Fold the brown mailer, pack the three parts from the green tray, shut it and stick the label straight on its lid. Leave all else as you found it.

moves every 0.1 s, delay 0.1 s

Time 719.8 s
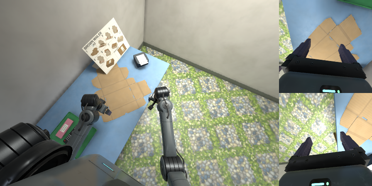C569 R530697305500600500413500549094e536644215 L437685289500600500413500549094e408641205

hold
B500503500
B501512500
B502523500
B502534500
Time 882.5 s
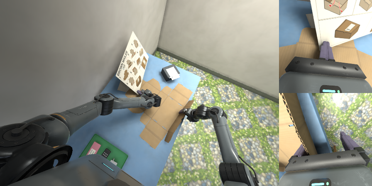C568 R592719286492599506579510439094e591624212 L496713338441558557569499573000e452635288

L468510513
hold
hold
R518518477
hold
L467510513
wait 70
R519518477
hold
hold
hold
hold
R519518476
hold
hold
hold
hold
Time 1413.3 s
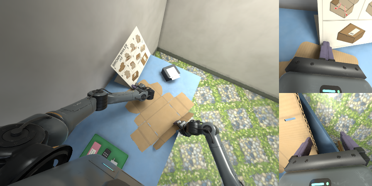C568 R576718264497600505563506422094e593630190 L483712352440557556568499574000e444633295

hold
hold
hold
hold
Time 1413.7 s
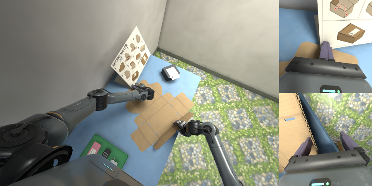C568 R576718264497600505563506422094e593630190 L483712352440557556568499574000e444633295

hold
hold
hold
hold
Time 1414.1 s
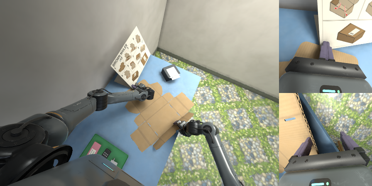C568 R576718264497600505563506422094e593630190 L483712352440557556568499574000e444633295

hold
hold
hold
hold
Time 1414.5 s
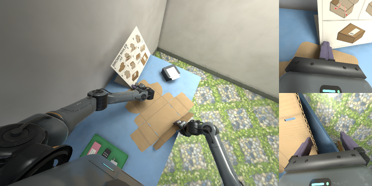C568 R576718264497600505563506422094e593630190 L483712352440557556568499574000e444633295

hold
hold
hold
hold
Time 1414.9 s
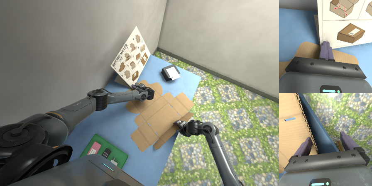C568 R576718264497600505563506422094e593630190 L483712352440557556568499574000e444633295

hold
hold
hold
hold
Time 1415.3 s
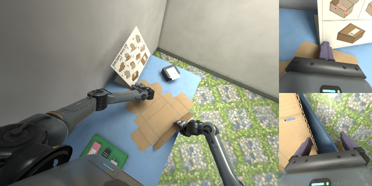C568 R576718264497600505563506422094e593630190 L483712352440557556568499574000e444633295

hold
hold
hold
hold
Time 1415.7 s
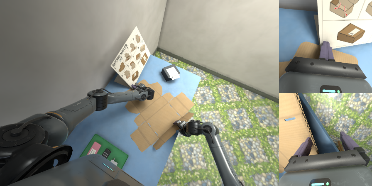C568 R576718264497600505563506422094e593630190 L483712352440557556568499574000e444633295

hold
hold
hold
hold
hold
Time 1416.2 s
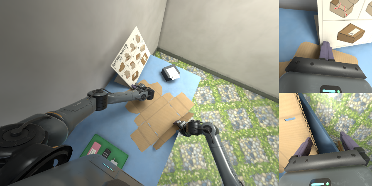C568 R577719263497600505562506422094e593630188 L484712351440557556568499573000e444633293

hold
hold
hold
hold
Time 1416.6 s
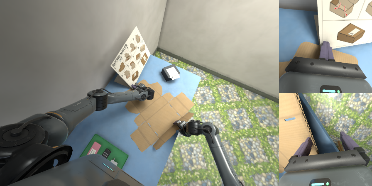C568 R576718264497600505563506422094e593630190 L483712352440557556568499574000e444633295

hold
hold
hold
hold
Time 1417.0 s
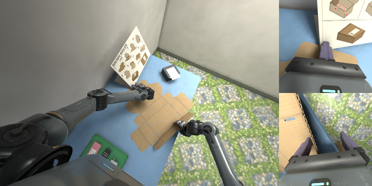C568 R577719263497600505562506422094e593630188 L484712351440557556568499573000e444633293

hold
hold
hold
hold
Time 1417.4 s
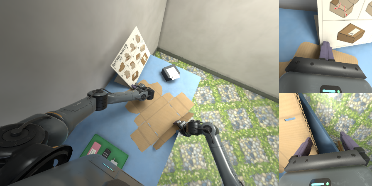C568 R577719263497600505562506422094e593630188 L484712351440557556568499573000e444633293

hold
hold
hold
hold
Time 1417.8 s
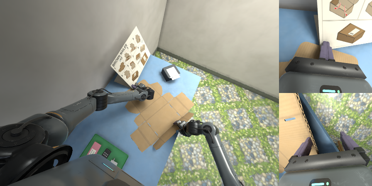C568 R577719263497600505562506422094e593630188 L484712351440557556568499573000e444633293

hold
hold
hold
hold
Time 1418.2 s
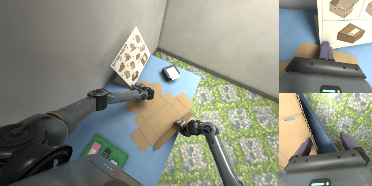C568 R577719263497600505562506422094e593630188 L484712351440557556568499573000e444633293

hold
hold
hold
hold
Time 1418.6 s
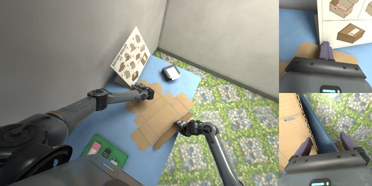C568 R577719263497600505562506422094e593630188 L484712351440557556568499573000e444633293

hold
hold
hold
hold
hold
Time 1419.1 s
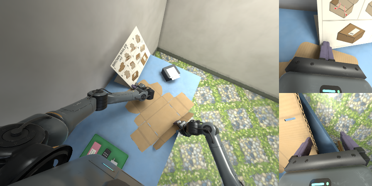C568 R577719263497600505562506422094e593630188 L484712351440557556568499573000e444633293

hold
hold
hold
hold
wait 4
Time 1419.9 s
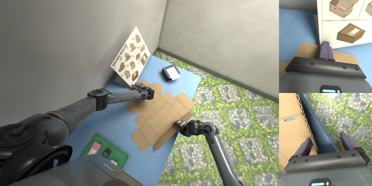C568 R577719263497600505562506422094e593630188 L484712351440557556568499573000e444633293

hold
hold
hold
hold
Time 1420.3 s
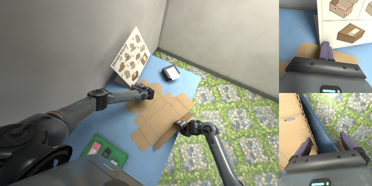C568 R577719263497600505562506422094e593630188 L484712351440557556568499573000e444633293

hold
hold
hold
hold
hold
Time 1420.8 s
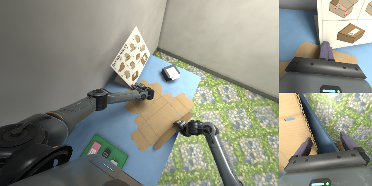C568 R577719263497600505562506422094e593630188 L484712351440557556568499573000e444633293

hold
hold
hold
R510511481493501495500 L486506505
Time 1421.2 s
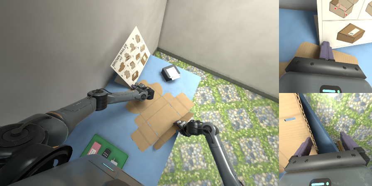C568 R577719263497600505562506422094e593630188 L484712351440557556568499573000e444633293

R509511479493502495500 L487506505
R509511478 L488506504
R508511477493502495500 L489506503
R508511476 L490506503
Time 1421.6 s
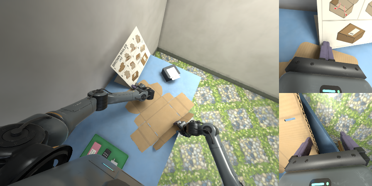C568 R576719262497600505561506421094e593630187 L484712351440556556568499573000e445633293

R509511476 L491506502
R509512476492502495500 L492506502
R509512476 L492505502
R508512475 L493505502
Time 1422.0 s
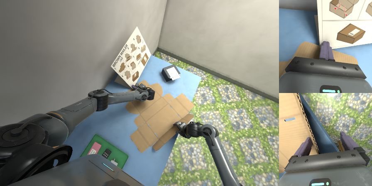C568 R576719260497600505560506420094e593631185 L484712351439556556568499574000e446633293

R508512475493502496500 L493506502
R508512476 L492506502
R508511476 L493506501
R509511476492502495500
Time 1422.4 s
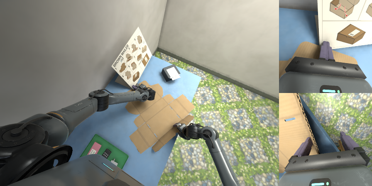C568 R575719258497600506559507419094e594630183 L485712350439556556567499574000e446633293

R509511476 L493506502
R509511476 L493506502
R508511476492502496500 L493506502
R508511475 L493506502
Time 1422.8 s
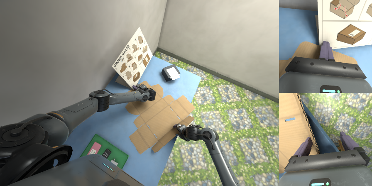C568 R575719256498600506558506419094e594630181 L486712349439556556568499574000e447633292

R508511476 L493506502
R508511476492502496500 L493506502
R508511476 L493506502
R508511476 L493506502
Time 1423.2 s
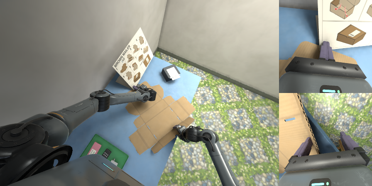C568 R574719254497600506556506418094e594630180 L487712349439556556568499574000e448633292

R507511476492502496500 L493506502
R507512476 L493506502
R507511476 L493506502
R507511475492502496500 L493506502
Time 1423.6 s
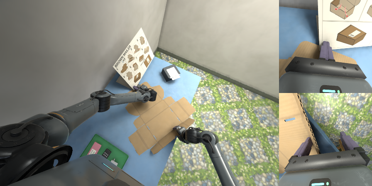C568 R574719253498600506555506417094e594630178 L487712348439556556567499574000e448633292

R507511475 L493506502
R507512476 L493506503
R508512476 L493506503
R507511475492502497500 L494506502
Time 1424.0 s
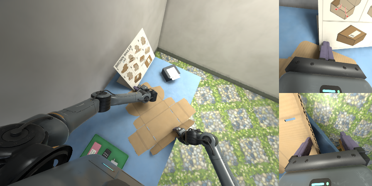C568 R573719251498600506554506416094e594630176 L488712348439556556567500574000e449633291

R507511475
L492506503
hold
hold
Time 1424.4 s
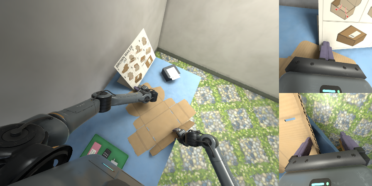C568 R573719249497600506553506416094e595629175 L489712347439556556567499574000e450633291

R509511481492501496500
hold
hold
hold
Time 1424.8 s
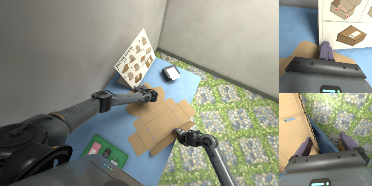C568 R573719249497600506553506415094e595629175 L489712347439556556568499574000e450633291

hold
hold
hold
hold
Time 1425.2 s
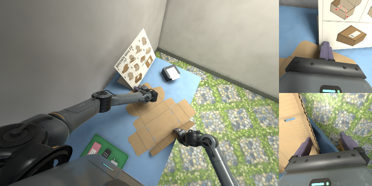C568 R573719249497600506553506416094e595629175 L489712347439556556568499574000e450633291

hold
hold
hold
hold
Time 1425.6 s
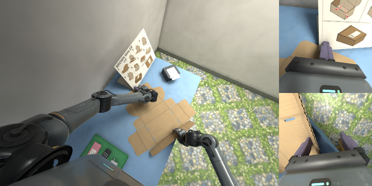C568 R573719249497600506553506416094e595629175 L489712347439556556568499574000e450633291

hold
hold
hold
hold
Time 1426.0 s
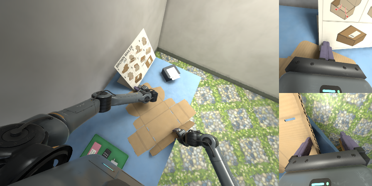C568 R573719249497600505553506416094e595629175 L489712347439556556568499574000e450633291

hold
hold
hold
hold
hold
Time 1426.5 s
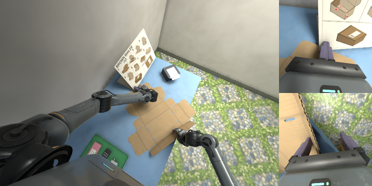C568 R573719249497600505553506416094e595629175 L489712347439556556568499574000e450633291

hold
hold
hold
hold
hold
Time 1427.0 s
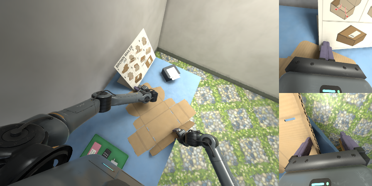C568 R573719249497600505553506416094e595629175 L489712347439556556568499574000e450633291

hold
hold
L489506505
hold
